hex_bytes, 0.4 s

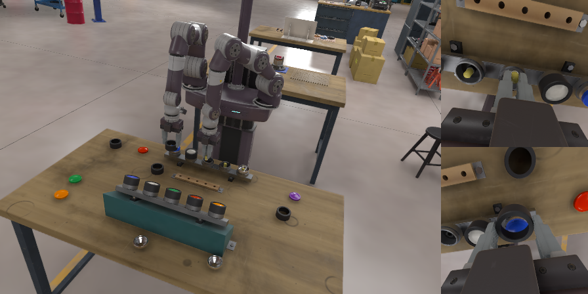R -155 781 1257, 0 100 0, -94 0 34, 58. L 16 802 1209, -1 100 0, -94 0 34, 12. Base. Camera 1752, 5 53 85, 100 -10 0

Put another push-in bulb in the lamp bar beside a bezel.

6737FC87A8008008007BF70D80889F800800800FFE800800800
